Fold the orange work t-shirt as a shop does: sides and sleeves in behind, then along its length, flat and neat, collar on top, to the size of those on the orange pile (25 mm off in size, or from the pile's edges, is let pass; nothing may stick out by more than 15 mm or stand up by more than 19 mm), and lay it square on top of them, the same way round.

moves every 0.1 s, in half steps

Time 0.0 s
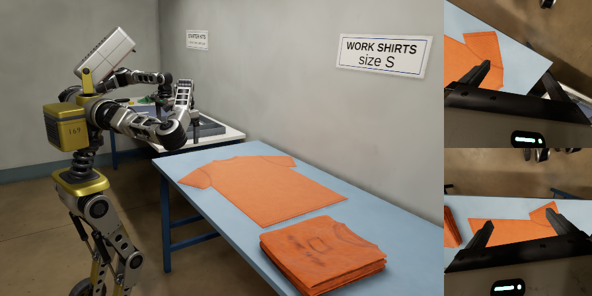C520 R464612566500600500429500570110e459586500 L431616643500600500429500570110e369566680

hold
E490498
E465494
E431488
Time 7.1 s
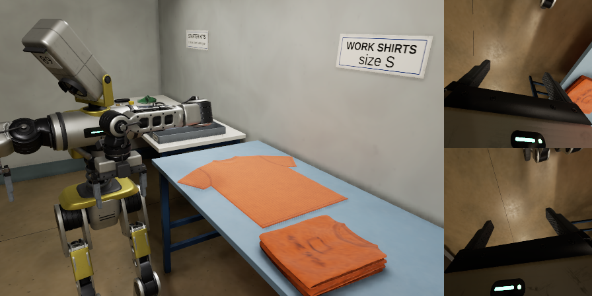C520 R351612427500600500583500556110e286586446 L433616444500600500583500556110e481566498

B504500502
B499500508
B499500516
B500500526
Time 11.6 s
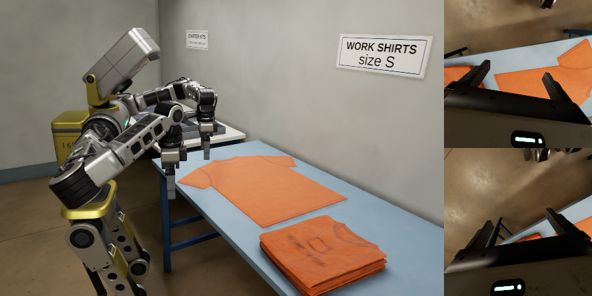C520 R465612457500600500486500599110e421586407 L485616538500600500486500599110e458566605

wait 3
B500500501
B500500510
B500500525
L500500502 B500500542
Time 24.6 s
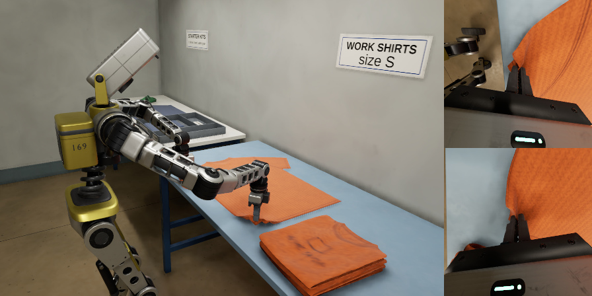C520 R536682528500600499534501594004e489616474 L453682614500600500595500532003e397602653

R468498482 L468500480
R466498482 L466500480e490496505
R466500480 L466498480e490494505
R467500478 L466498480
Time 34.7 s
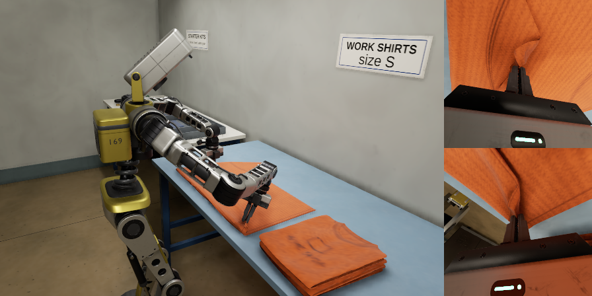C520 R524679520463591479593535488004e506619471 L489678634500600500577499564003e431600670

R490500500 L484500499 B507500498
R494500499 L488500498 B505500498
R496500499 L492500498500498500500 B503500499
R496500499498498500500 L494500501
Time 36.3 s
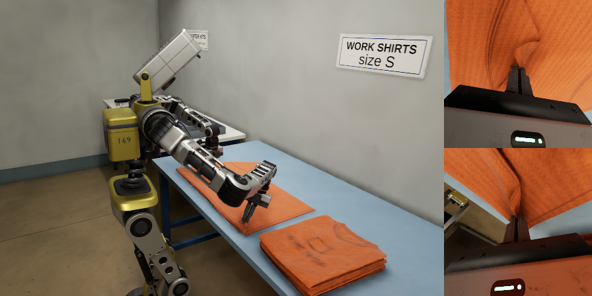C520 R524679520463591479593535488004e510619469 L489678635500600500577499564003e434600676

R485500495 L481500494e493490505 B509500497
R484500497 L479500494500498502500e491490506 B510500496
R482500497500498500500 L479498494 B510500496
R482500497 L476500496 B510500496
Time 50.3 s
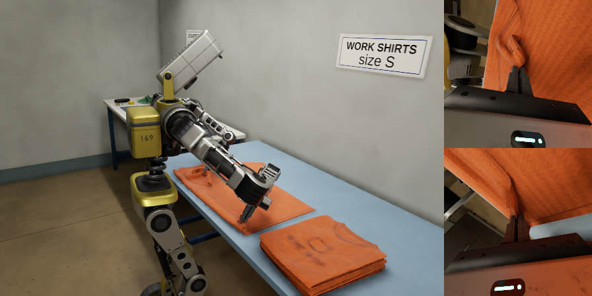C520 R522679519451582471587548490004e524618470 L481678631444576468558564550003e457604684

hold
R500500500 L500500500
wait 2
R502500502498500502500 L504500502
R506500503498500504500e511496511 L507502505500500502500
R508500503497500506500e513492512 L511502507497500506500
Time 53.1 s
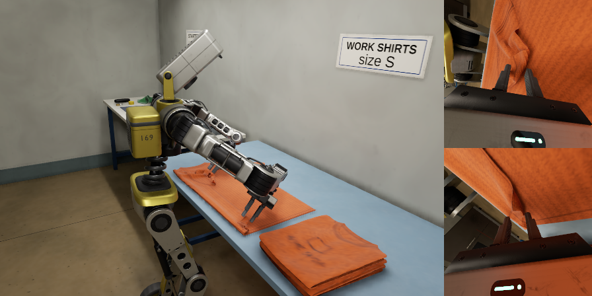C520 R526678523445577468583555487030e531614477 L488678635439571464553570548030e462606681

L502500502
hold
L500500500
R500500500500500500492 L500500498500500500529
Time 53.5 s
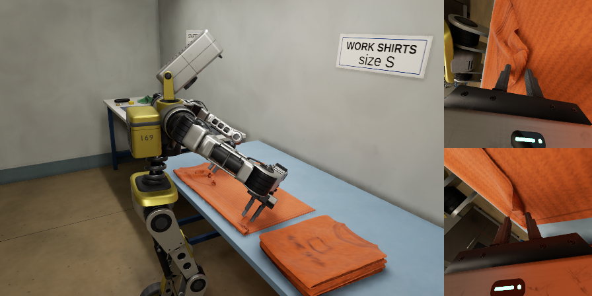C520 R527678523445577468583554487030e531614477 L488678636439571464553570548030e462606681

R498498500500500498500 L499498496502496498500
R498496500503500494500 L497494494506490497500
R498492500505500493492 L495492491511486495500
R496490499505498491500 L493492489511484493500
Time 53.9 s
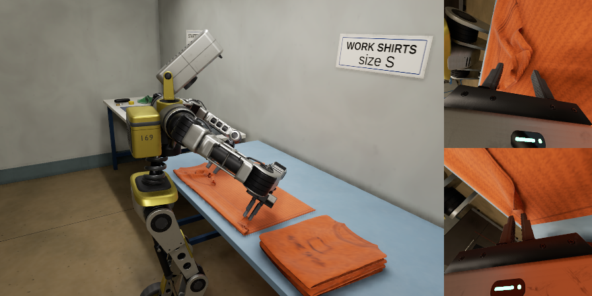C520 R526677523447579469585552488014e530613476 L487677634443574464552566554059e460605682

R496490499507498489494 L491492489511482493500
R496490499507500489500 L492492487513482494500
R494492497507500489497 L492490485515480492500
R494494497508500487500 L490492485515478492500
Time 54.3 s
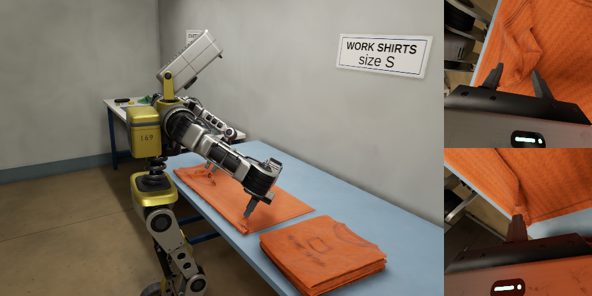C520 R525675523455585473589545492000e528611471 L486675631453581465547557568059e455602685

R492494497508500487500 L488492484515476492500
R490498499508498487500 L488492482515476490500
R490502497508498487500 L486494480517476490500
R491504495510500485500 L484496480517476492500
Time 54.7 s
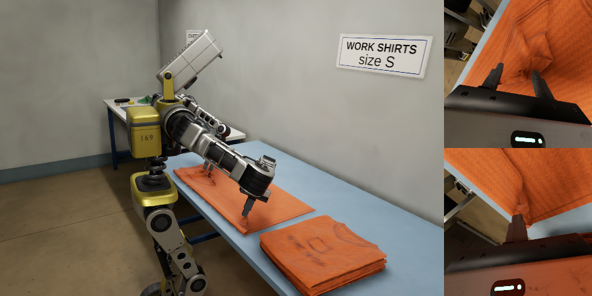C520 R523674522464591478593536495000e525608466 L483673628465588468537545582059e449599687

R490506497510500485500 L484498480517474490500
R490508497510500485500 L482500480517474490500
R492510497508500487500 L482504480517476490500
R494512497508498487500 L484506482517474490500
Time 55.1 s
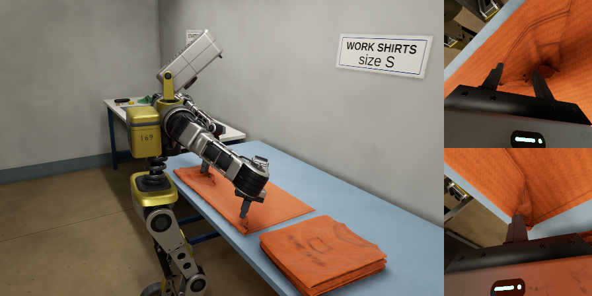C520 R521676522474595485597525497000e521606461 L479673623478594475523530592059e446599688

R496512499510498485500 L486510484517474492500e502502500
R498510500510500485500 L488512486517476492500e508504499
R502510498508500487500 L491514489515476492500e508508497
R504510499508498487500 L495516493515476492500
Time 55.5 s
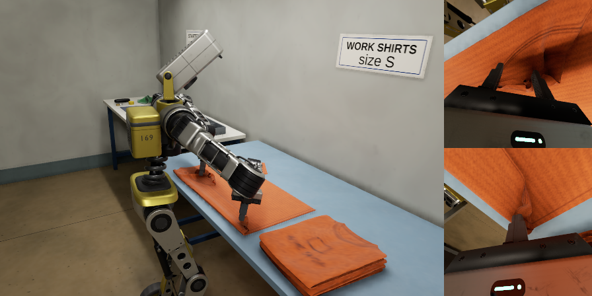C520 R521679521485598491599515499000e518605458 L477676620488598484506517598059e447600688

R502512500508498487500 L499516496515478492500
R502512500507500489500 L500518498515480492500
R504508502507500489500 L500518500513482492500
R504508502507500491500 L500518502511484493500
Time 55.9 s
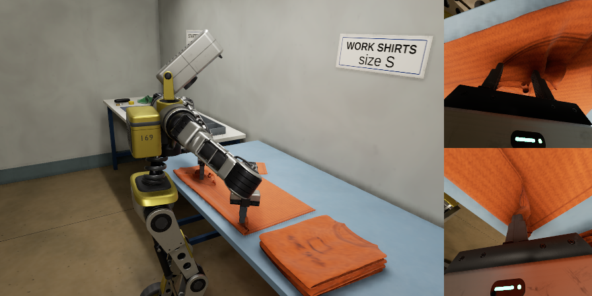C520 R522681522494600497600506500000e515604455 L476680620496600493492506599059e449604686

R504508501505500491500 L502516502511484495500
R504506501505500493500 L504514502509486495500
R508504501 L509508505506492497500
R512502500500500498500 L519502510
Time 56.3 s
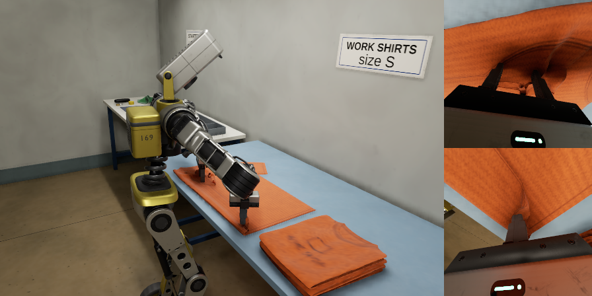C520 R523682522499600500600501501000e514603454 L477683620500600500482500598059e451607685

R518502502 L525500513
R518500502 L525500513
R518500502 L523500513
R518500500 L525500513
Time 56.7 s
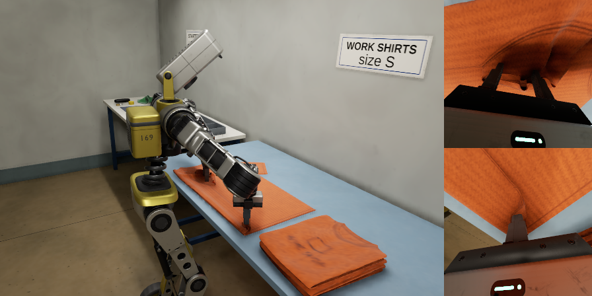C520 R527682522500600500600500501000e515604455 L482683623500600500482500598059e452606685

R518502500 L525500513
R518502502 L525500513
R516500502 L523500513
R516500500 L525502513
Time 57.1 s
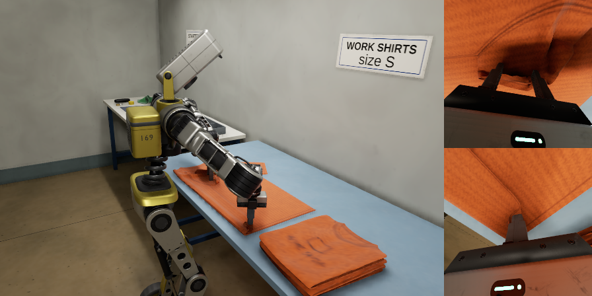C520 R530683522500600500600500501000e516604456 L488683626500600500482500598059e453605685

R518500500 L525502513
R518500502 L524500515e508488501
R518500502 L522500515
R516502502 L523500513
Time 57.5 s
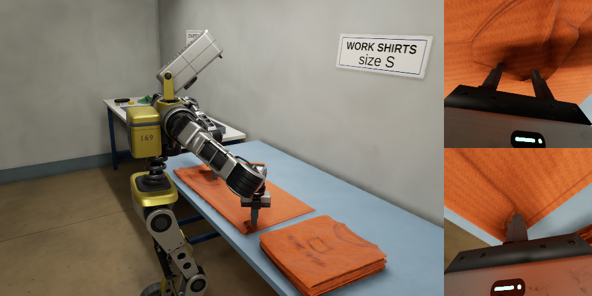C520 R534683523500600500600500501000e517605457 L493683629500600500482500598059e454603685

R516502500 L523500513
R518500500 L525500513
R518500502 L525500513
R518500502 L525500513
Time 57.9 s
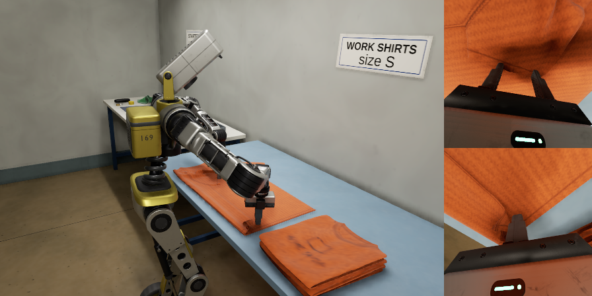C520 R538683523500600500600500501000e518605458 L498683632500600500482500598059e456602684

R516500502 L525500513
R516502500 L525500513
R518502500 L525502513
R518500500 L523502513
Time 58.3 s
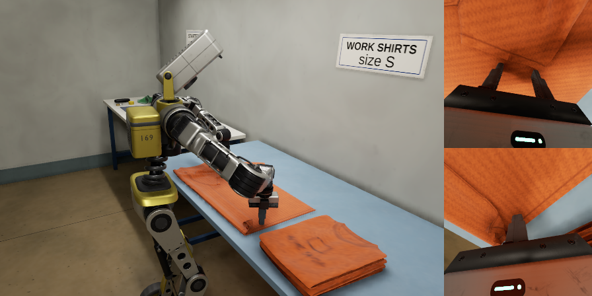C520 R542683523500600500600500501000e519606459 L504683635500600500482500598059e457602684

R518500502 L523500513
R518500502 L525498513
R518492504 L522492515500506500500
R519484507 L522484517500512500500
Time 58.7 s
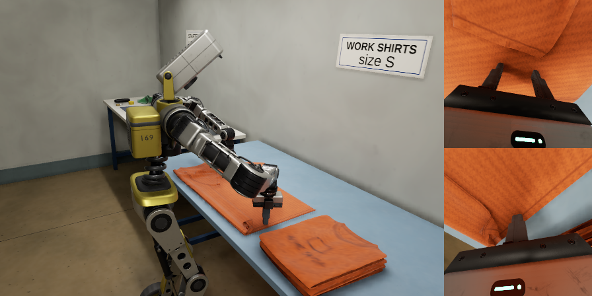C520 R546683524500600500600500501000e520606460 L509682638500600500484500599059e459602683

R521478509 L520478519500514500500
R521478509 L520478519500514500500
R521478509 L520478519500514500500
R519478509 L520478517500516500500
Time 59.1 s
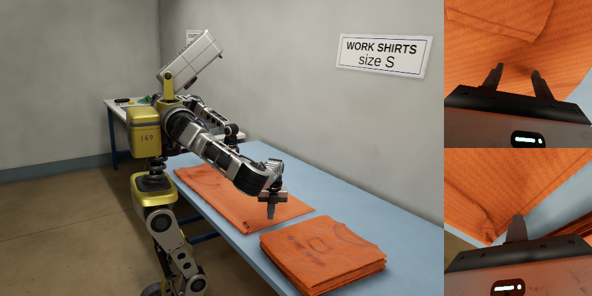C520 R550678525500600500600500501000e522605462 L513678642500600500495500600059e459599684

R513484506 L515484510
L506494503500504500500
hold
hold
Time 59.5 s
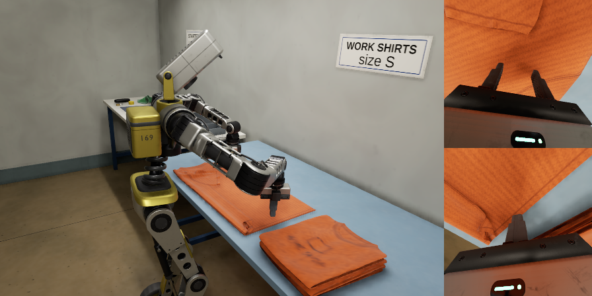C520 R552676526500600500600500501000e523605462 L515676643500600500500500600059e460598684

R490500501 L502500502500502500492e502494500
R480498499500502500500 L505498505e502494500
R474496499500504500500 L507496507500504500500e502494500
R470496498500504500500 L507496507500504500500
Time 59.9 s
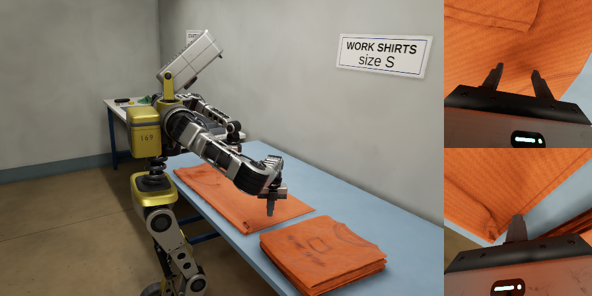C520 R549675526500600500600500499000e522605461 L516675644500600500502500600059e460597684

R466496498500504500500 L509496507500506500500
R462496497500504500500 L511494507500506500500
R458496499500506500500e491490489 L511494507500506498494
R454494496500506500500e491486489 L511494507500506498500
